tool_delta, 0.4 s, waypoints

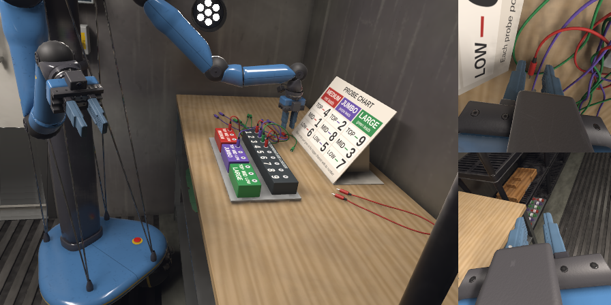R -233 273 611, 58 37 -73, -78 0 -63, 27. L 298 524 1358, 0 100 0, -95 0 -31, 27. Base. Camera 581, 4 44 89, 100 -10 0

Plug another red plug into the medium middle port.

R500500500 L500500514500500501500 B500500500
